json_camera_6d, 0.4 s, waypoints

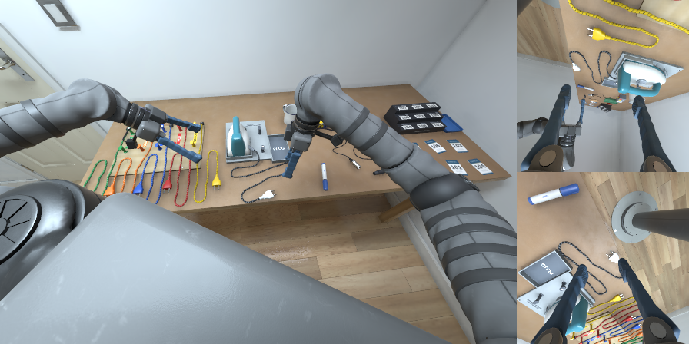R 105 -23 586, -11 60 79, -21 77 -61, 63. L -204 -98 572, 69 28 67, -20 -81 55, 124. Camera 1415, 0 -56 -83
{"right": {"position": [0.105, -0.023, 0.586], "rotation": [0.971, 0.235, -0.046, -0.214, 0.766, -0.606], "gripper": 0.063}, "left": {"position": [-0.204, -0.098, 0.572], "rotation": [-0.694, 0.512, 0.507, -0.200, -0.813, 0.546], "gripper": 0.124}}

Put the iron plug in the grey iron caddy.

{"right": {"position": [0.060, 0.043, 0.642], "rotation": [0.898, -0.240, 0.370, 0.412, 0.756, -0.509], "gripper": 0.060}, "left": {"position": [-0.204, -0.098, 0.572], "rotation": [-0.693, 0.512, 0.507, -0.200, -0.813, 0.546], "gripper": 0.124}}
